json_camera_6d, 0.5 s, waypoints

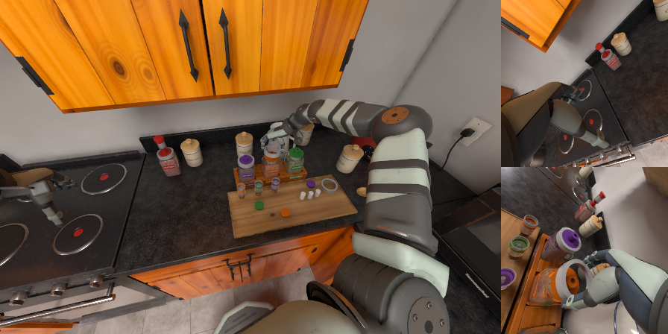R 94 -75 738, 0 68 73, -94 -25 23, 66, tips 12 -1 105, 20 77 105, 5 77 105, -9 36 46. L -388 73 366, 0 68 73, 43 66 -62, 81, tips 13 10 103, 18 -89 104, 3 -89 105, -11 -90 102. Base. Camera 668, 0 -68 -73
{"right": {"position": [0.094, -0.075, 0.738], "rotation": [-0.343, 0.688, -0.640, -0.939, -0.253, 0.232], "gripper": 0.066, "thumb": [0.012, -0.001, 0.105], "index": [0.020, 0.077, 0.105], "middle": [0.005, 0.077, 0.105], "ring": [-0.009, 0.036, 0.046]}, "left": {"position": [-0.388, 0.073, 0.366], "rotation": [0.902, -0.314, 0.296, 0.431, 0.659, -0.616], "gripper": 0.081, "thumb": [0.013, 0.010, 0.103], "index": [0.018, -0.089, 0.104], "middle": [0.003, -0.089, 0.105], "ring": [-0.011, -0.090, 0.102]}, "base": [0.000, 0.000, 0.000]}

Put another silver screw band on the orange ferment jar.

{"right": {"position": [0.095, -0.068, 0.746], "rotation": [-0.344, 0.691, -0.636, -0.936, -0.310, 0.170], "gripper": 0.051, "thumb": [0.013, 0.023, 0.104], "index": [0.019, 0.065, 0.105], "middle": [0.005, 0.067, 0.104], "ring": [-0.009, 0.036, 0.047]}, "left": {"position": [-0.389, 0.073, 0.366], "rotation": [0.902, -0.314, 0.295, 0.431, 0.660, -0.616], "gripper": 0.081, "thumb": [0.013, 0.010, 0.103], "index": [0.018, -0.089, 0.104], "middle": [0.003, -0.089, 0.105], "ring": [-0.011, -0.090, 0.102]}, "base": [0.000, 0.000, 0.000]}
